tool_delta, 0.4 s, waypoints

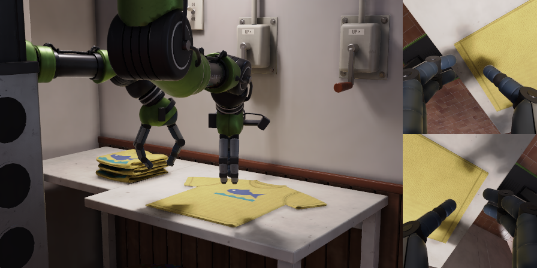R 59 320 1246, 0 100 0, -10 0 -100, 35, tips 0 -27 145, 12 25 147, -12 25 147. L -104 320 1377, 0 100 0, 96 0 29, 36, tips 0 27 145, 12 -26 146, -12 -26 146. Base. Camera 431, 0 18 98, 100 1 0

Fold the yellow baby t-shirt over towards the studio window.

R502493593500501503501t500500501i500500500m500500500 L502510594500500497501t500500501i500500500m500500500 B500500500
